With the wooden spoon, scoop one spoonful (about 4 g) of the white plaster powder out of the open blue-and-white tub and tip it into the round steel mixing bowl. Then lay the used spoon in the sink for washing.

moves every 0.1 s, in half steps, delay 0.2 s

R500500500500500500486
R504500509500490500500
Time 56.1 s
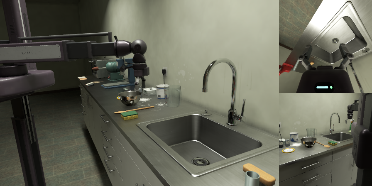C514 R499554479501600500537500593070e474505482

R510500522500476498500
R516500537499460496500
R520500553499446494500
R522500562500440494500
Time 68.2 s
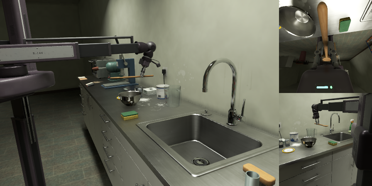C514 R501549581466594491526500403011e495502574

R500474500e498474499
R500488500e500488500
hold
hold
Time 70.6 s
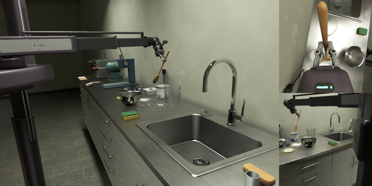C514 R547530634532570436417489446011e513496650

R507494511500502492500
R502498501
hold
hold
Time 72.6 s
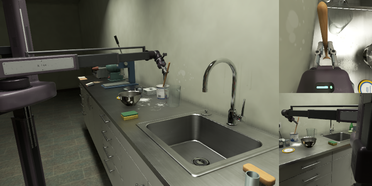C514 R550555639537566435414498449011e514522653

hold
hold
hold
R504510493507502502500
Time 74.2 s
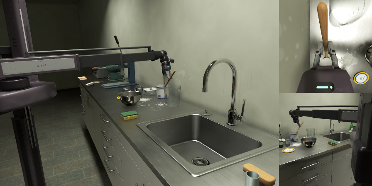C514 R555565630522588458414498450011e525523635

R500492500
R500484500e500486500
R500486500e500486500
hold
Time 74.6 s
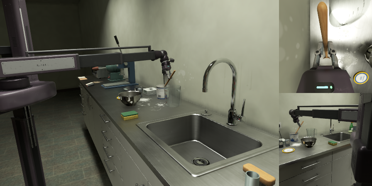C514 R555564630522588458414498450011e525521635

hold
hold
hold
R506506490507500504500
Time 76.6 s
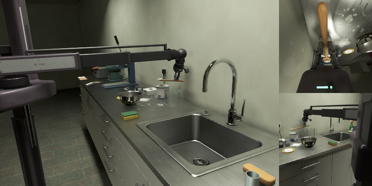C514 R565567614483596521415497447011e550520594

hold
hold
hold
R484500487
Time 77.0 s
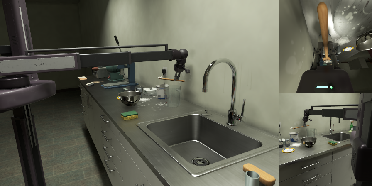C514 R565567614481595524415496447011e552520592

R467498475500500502500
R447498462499500504500
R435498455498500507500
R424498445496500507500
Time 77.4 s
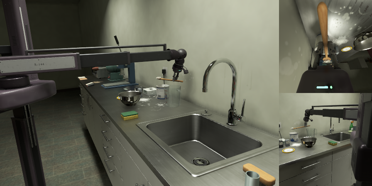C514 R559567609480595523415495447011e546520587

R416498439496500507500
R412498438496500507500
R412498438496500507500
R412498438496500507500
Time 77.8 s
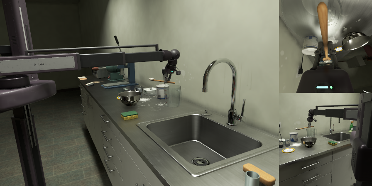C514 R541566597475595521415489448011e530520577

R412498438494500508500
R414498438494500508500
R414498439493498506500
R419502442488498503500
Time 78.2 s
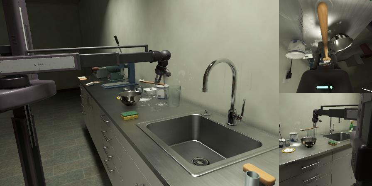C514 R522566583470594517416483448011e513520565

R425504451481496499500
R446506468478496493500
R467506484477496491500
R484504496481496490500
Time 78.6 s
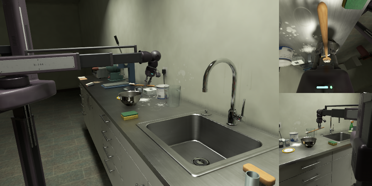C514 R507567573470595507417478449011e500520561

R495502503486496493500
hold
R499500502
R500500500500500500500
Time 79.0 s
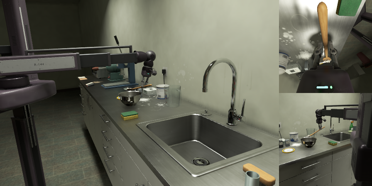C514 R504567572476597493417476449011e493520565

hold
R500500500
R500500502495500497500
R502500508488496493500
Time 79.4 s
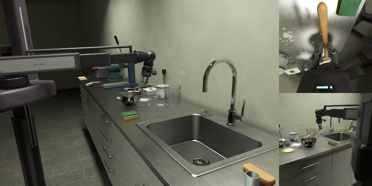C514 R504567572476597493417476449011e493520566

R502500516480494487500
R502496522473494482500
R499492527470492481500
R495488530468492481500
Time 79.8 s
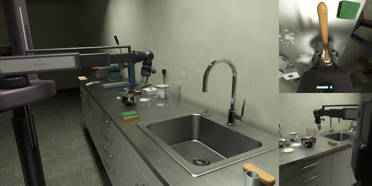C514 R504567575486597479417476450011e489520574

R492484535468492481500
R489480538470492481500
R488476542470492481500
R485472545468494481500
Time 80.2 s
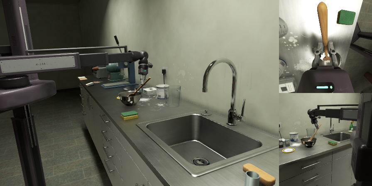C514 R503564583501590456416477450011e481520590

R481468548468494481500
R478464549468492481500
R476460550468492481500
R476458552470492481500
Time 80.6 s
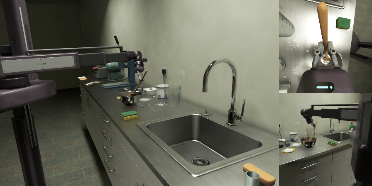C514 R499557593517576437416478451011e471520608

R478458549473494482500
R481462540476494486500
R486474526483496492500
R494488510493498496500
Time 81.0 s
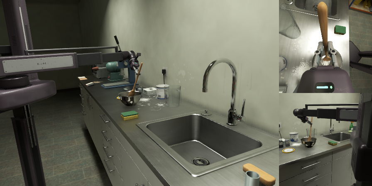C514 R494549604529558424415479451011e462520623

hold
hold
R500500500
hold
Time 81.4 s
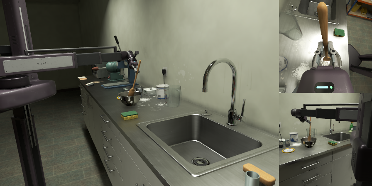C514 R493547605531555422415479451011e460520625

R501502498
R508514483508502506500
R518528466518504512500
R526542450527508518500
R532550438537510522500
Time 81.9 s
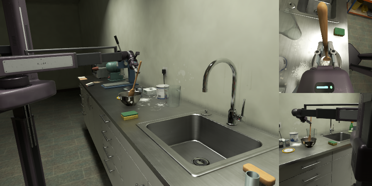C514 R495550601527561426416478451011e464520620

R531552434539510525500
R525548436539510525500
R520540443541510524500
R518534448541510524500
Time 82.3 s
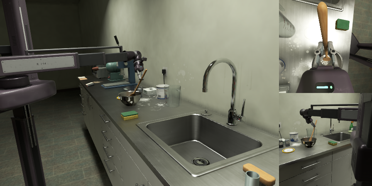C514 R501561588509583444416477451011e476520600

R512526451539510523500
R507522457539510523500
R503514464539510525500
R499506473539508525500
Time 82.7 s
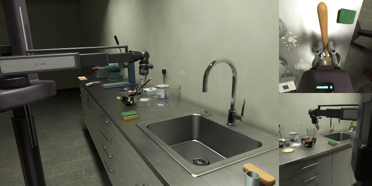C514 R504567577490595472416476451011e487520579

R492500492539510525500
R487494505539510523500
R506492476533508516500
R533492429525506510500
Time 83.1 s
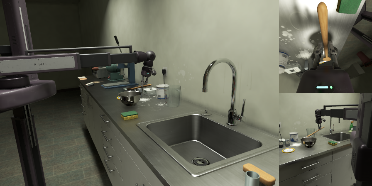C514 R503567575471596502417476449011e494520564

R551494400517504504500
R554498395510502499500
R550500396505500497500
R552500396503500495500
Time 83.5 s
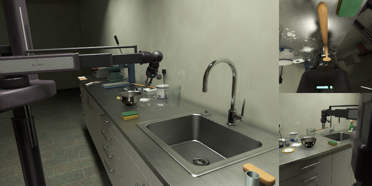C514 R511566559467593516416480449011e501520547

R554500395503500495500
R553502393503498495500
R551502394501498496500
R552502396501498496500
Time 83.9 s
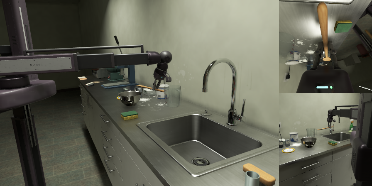C514 R523566533471594520416485448011e513520520

R552502396500498494500
R554502395500498494500
R552502396500498494500
R552502396500498494500
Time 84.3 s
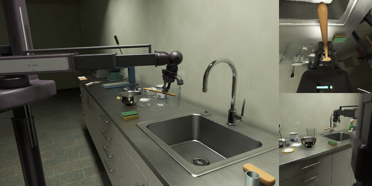C514 R535566510474595520416488447011e522520500

R552502396500496494500
R552502396499496494500
R553504393499496494500
R552504396498496492500
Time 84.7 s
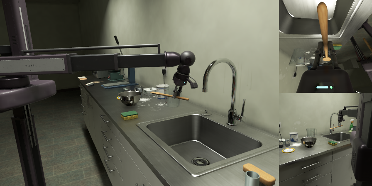C514 R546567487478596520417492445011e532520480

R546502406498496492500
R541500417497498495500
R530500441497498497500
R521502462499498496500
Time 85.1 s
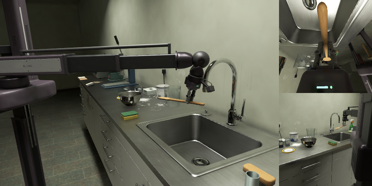C514 R557567466482597518418496443011e541520462

R510500481
hold
hold
hold
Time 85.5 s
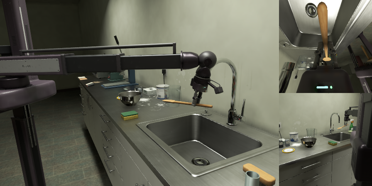C514 R560568461484597517419497442011e543520457

R500500500
hold
R500504500
R500510500e502510500
R500518500e502518500
R500526500e502526500
R500534500e502534500
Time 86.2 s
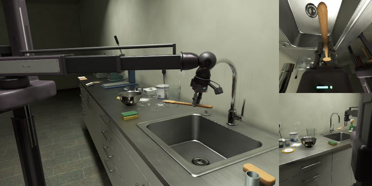C514 R560569461484597517419497442011e543522457

R500540500e500540500
R500546500e500542500
R500552500e499544502
R500558500e497544503
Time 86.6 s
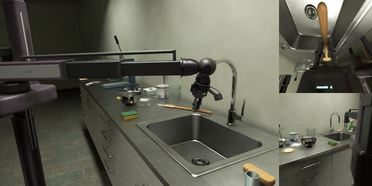C514 R560577461484597517419497442011e543531457

R500556500e499544502
R500554500e500544500
R500556500e500544500
R500556500e500544500
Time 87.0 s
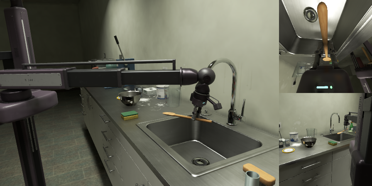C514 R560587461485597516419497442011e542541457

R500554500e500544500
R500554500e500544500
R500554500e500544500
R500556500e500544500
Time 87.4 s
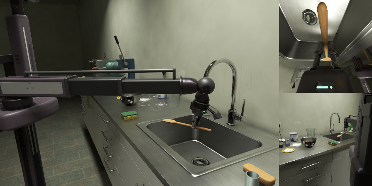C514 R560597461485597516419497442011e542551457

R500556500e500544500
R500556500e500544500
R500556500e500544500
R500556500e500544500
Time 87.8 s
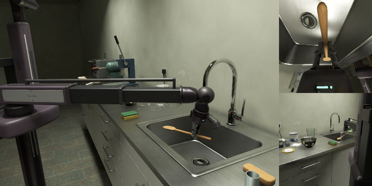C514 R560607461485597516419497442011e542561457

R500556500e500544500
R500556500e500544500
R500556500e500544500
R500556500e500544500
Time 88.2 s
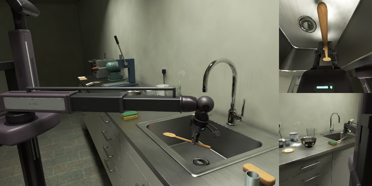C514 R560617461485597516419497442011e542571457

R500554500e500544500
R500556500e500544500
R500554500e500544500
R500556500e500544500
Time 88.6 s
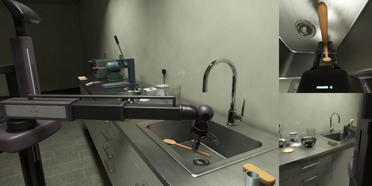C514 R560626461485597516419497442011e542578457

R500554500e500544500
R500554498e500544500
R500554498e500544500
R500550500e502544500
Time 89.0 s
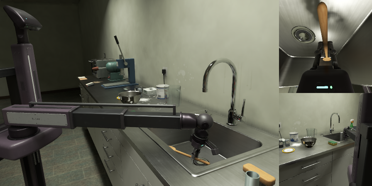C514 R560636461485597516419497442011e543588457

R500542500e504544499
R500532500e502534500
R500520500e502520500
R500510500e500510502
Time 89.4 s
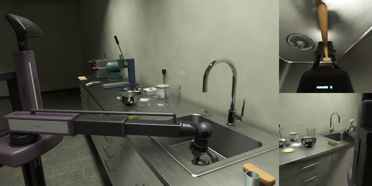C514 R560646461484597517419497442011e543598457

hold
hold
hold
R498500500500500500529
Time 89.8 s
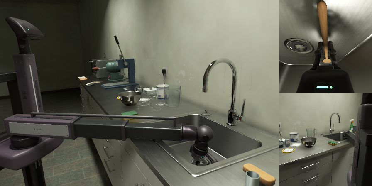C514 R560648461484597517419497442011e543601457

hold
R500500500
hold
hold
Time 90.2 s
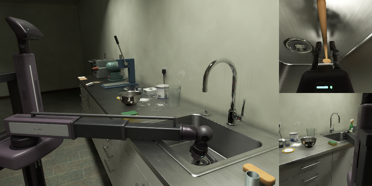C514 R560648461484597517419497442034e543601457

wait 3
R500498500
R500492500e500492500
R500480500e500482500
R500470500e500470500
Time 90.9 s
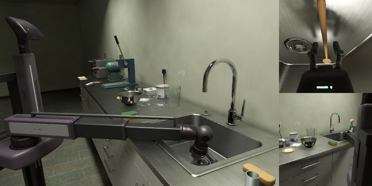C514 R560648461484597517419497442040e543600457

R500460500e500462500
R500450500e502458500
R500442500e503454497
R500442500e503456497
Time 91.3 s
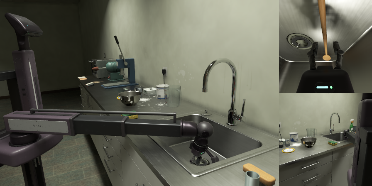C514 R560641461484597517419497442040e543592457

R500442500e502456500
R500444500e500456500
R500444500e500456500
R500442500e500456500
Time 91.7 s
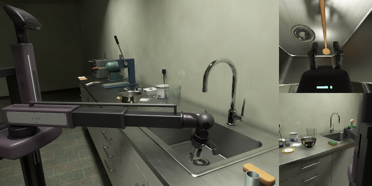C514 R560631461483597518419496442040e543582457

R500444500e500456500
R500444500e500456500
R500442500e500456500
R500444500e500456500
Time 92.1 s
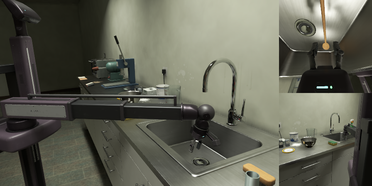C514 R560621461483597518419496442040e543572457

R500444500e500456500
R500442500e500456500
R500442500e500456500
R500444500e500456500
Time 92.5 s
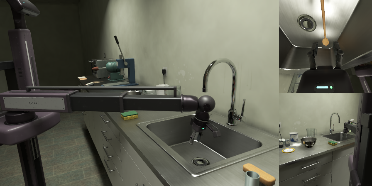C514 R560612461483597518419496442040e543565457

R500446500e498456500
R500452500e499456502
R498462500e497462503
R498478500e499478502
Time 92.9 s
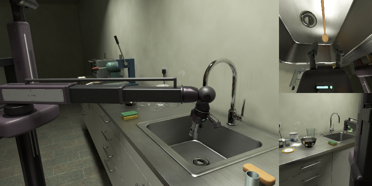C514 R560601461483597518419497442040e543552457

R500494500
hold
hold
hold
